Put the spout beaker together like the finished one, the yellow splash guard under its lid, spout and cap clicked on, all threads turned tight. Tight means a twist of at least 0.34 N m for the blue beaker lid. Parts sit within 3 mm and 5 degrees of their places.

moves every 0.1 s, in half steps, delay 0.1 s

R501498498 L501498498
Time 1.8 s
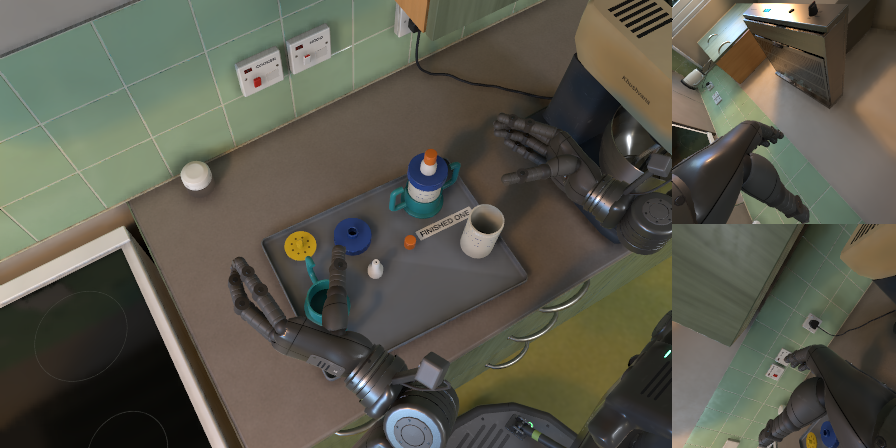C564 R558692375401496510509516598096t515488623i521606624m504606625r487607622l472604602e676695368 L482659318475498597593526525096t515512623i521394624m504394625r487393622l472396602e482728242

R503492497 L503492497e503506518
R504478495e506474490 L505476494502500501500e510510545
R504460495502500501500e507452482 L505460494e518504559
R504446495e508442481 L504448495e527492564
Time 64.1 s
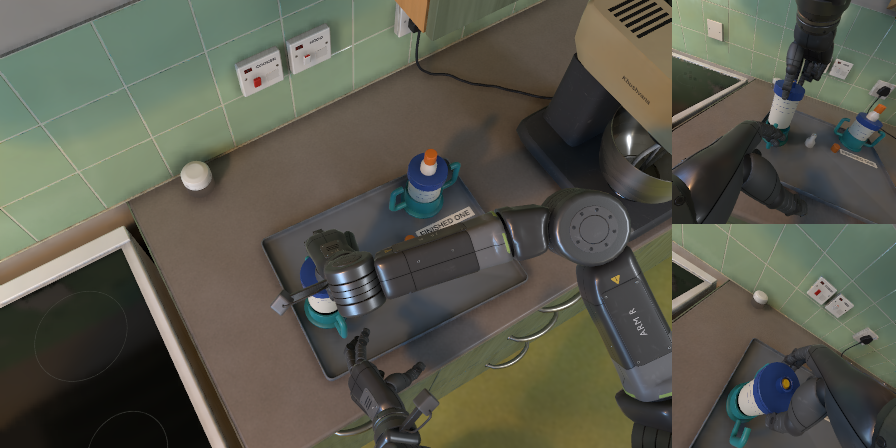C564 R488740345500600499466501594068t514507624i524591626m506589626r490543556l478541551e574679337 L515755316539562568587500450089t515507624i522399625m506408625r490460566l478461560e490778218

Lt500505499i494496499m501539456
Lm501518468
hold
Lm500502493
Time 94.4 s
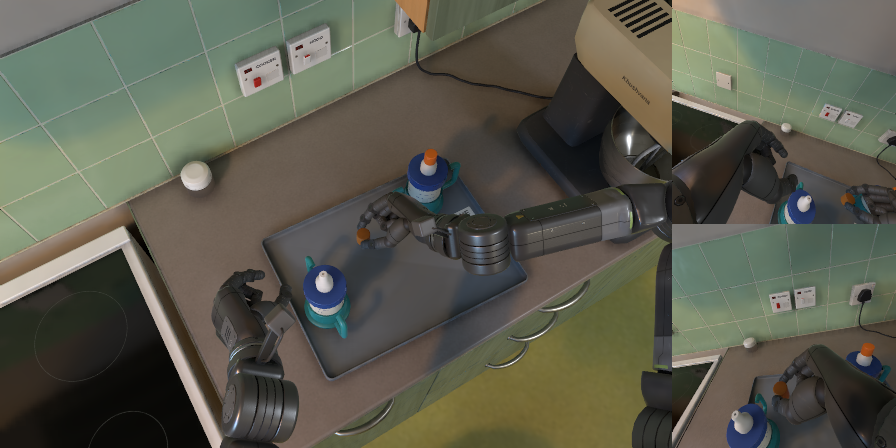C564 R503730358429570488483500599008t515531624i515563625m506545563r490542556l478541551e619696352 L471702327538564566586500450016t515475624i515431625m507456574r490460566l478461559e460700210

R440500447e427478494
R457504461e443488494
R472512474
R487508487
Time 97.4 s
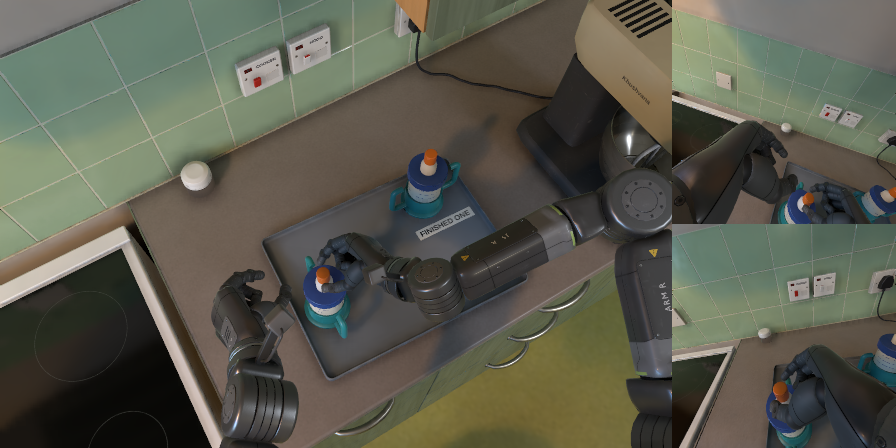C564 R488738345429570488483500599019t515523624i515571625m507543573r490541564l479539556e600695352 L471702327538564566586500450016t515475624i515431625m507456574r490460566l478461559e460700210

R505470481m500501502r500500501
R509486474l501500502
R511496468
R508502478
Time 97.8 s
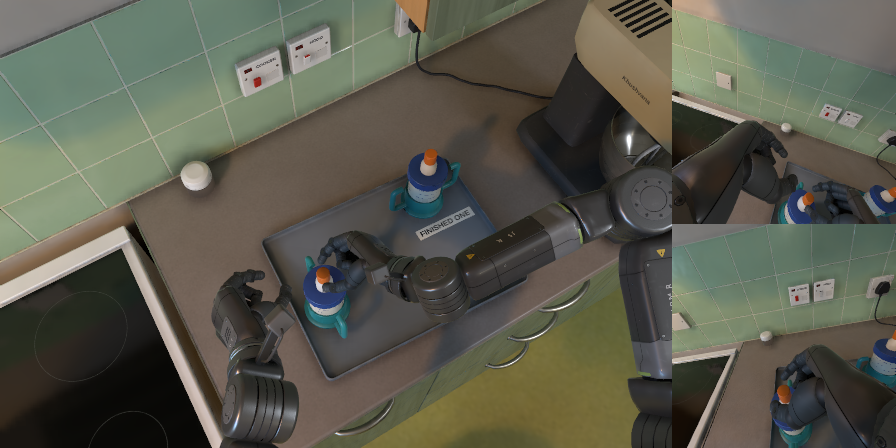C564 R490733342429570488483500599020t515523624i515571625m507544574r490540566l479539559e601692351 L471702327538564566586500450016t515475624i515431625m507456574r490460566l478461559e460700210

hold
R501498498
hold
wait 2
R501502498
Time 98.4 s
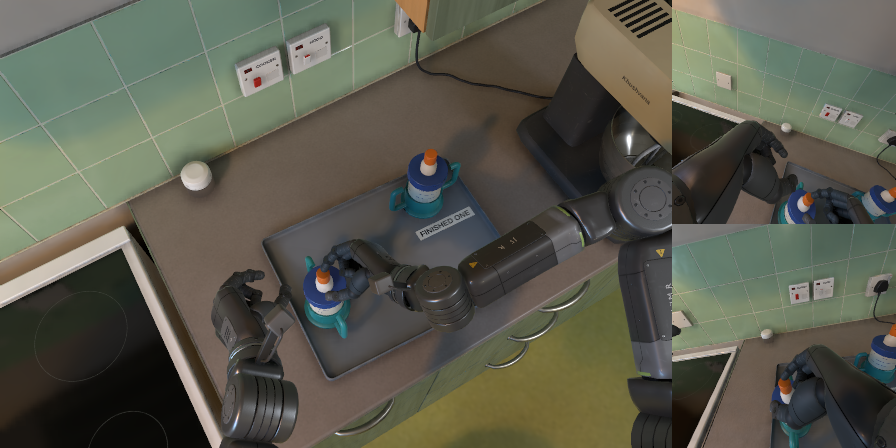C564 R490733340429570488483500599020t515523624i515571625m507544574r490540566l479539559e601692351 L471702327538564566586500450016t515475624i515431625m507456574r490460566l478461559e460700210

R501510498
R501514498
R501516498
R501516498
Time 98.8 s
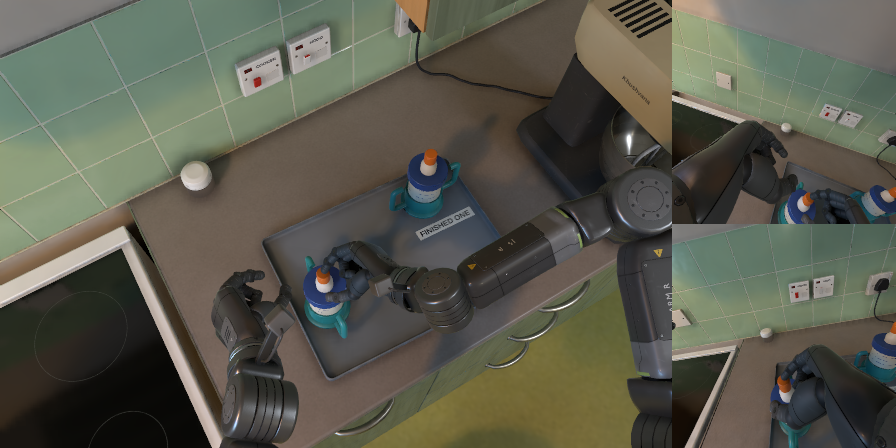C564 R490735340429569488483500599020t515523624i515571625m507544574r490540566l479539559e600693351 L471702327538564566586500450016t515475624i515431625m507456574r490460566l478461559e460700210

R501520496
R501526496e494504501
R500532497i498501501
R500538497i497502501
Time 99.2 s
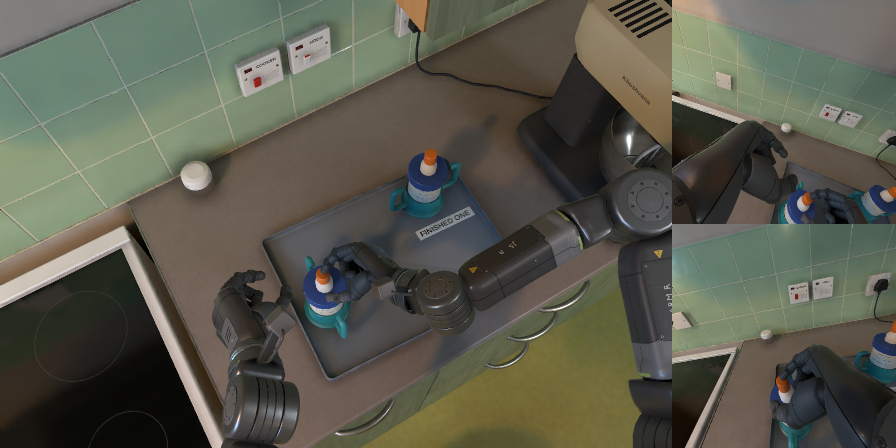C564 R491736340428568489483498599019t515523624i517570624m507544574r490540566l479539559e600694351 L471702327538564566586500450016t515475624i515431625m507456574r490460566l478461559e460700210

R499540494
R499540494
R498538496i496502501
R497524497
